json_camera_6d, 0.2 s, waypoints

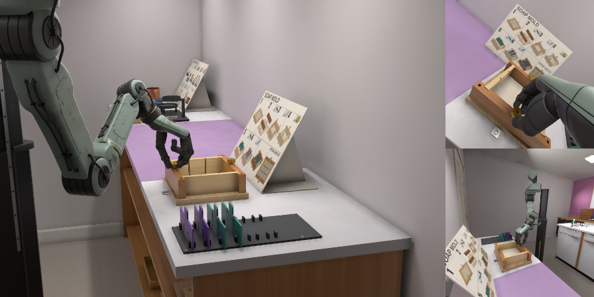R -152 44 1763, 2 97 24, 94 -10 32, 15, tips 17 38 148, 31 75 150, 8 71 148, -14 52 67. Base. Camera 559, -1 -97 -24
{"arm": {"position": [-0.152, 0.044, 1.763], "rotation": [-0.336, -0.220, 0.916, 0.942, -0.098, 0.322], "gripper": 0.015, "thumb": [0.017, 0.038, 0.148], "index": [0.031, 0.075, 0.150], "middle": [0.008, 0.071, 0.148], "ring": [-0.014, 0.052, 0.067]}, "base": [0.000, 0.000, 0.000]}

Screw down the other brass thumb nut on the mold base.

{"arm": {"position": [-0.153, 0.041, 1.765], "rotation": [-0.341, -0.221, 0.914, 0.940, -0.097, 0.327], "gripper": 0.001, "thumb": [0.027, 0.056, 0.143], "index": [0.029, 0.065, 0.147], "middle": [0.008, 0.066, 0.146], "ring": [-0.014, 0.051, 0.067]}, "base": [0.000, 0.000, 0.000]}
